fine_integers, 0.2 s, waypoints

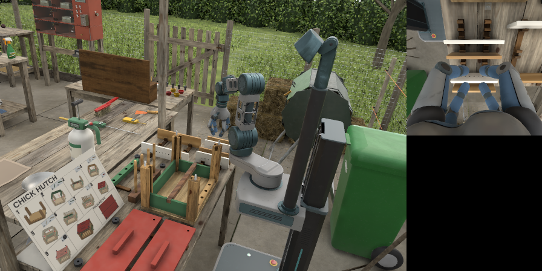R 387 -269 191, 0 0 -100, 71 -71 0, 38, tips 0 -29 157, 28 0 157, 0 28 157, -28 0 158. Base. Camera 4 1245 950, 26 -85 -45, -94 -33 8
38661,-26851,19052,-29004,-12033,-65,3790,0,-2859,15735,2849,0,15746,0,2830,15707,-2842,0,15753,0,0,0

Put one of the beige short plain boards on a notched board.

38687,-26693,18594,-29022,-12008,-58,3811,0,-2856,15696,2895,0,15699,0,2865,15719,-2882,0,15706,8,0,0
